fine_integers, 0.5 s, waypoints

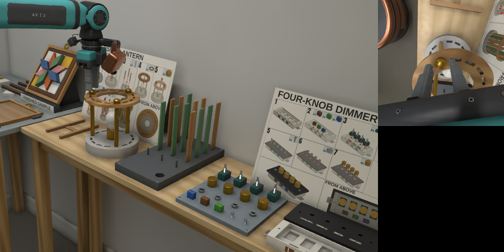R 639 -147 214, 0 0 -100, 98 18 0, 30. Camera -409 -1043 619, 83 42 -36, 47 -88 7
63885,-14682,21354,-20050,-24166,51,2980

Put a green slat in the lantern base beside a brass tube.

67822,-19918,34397,-16388,-28722,-1141,3280
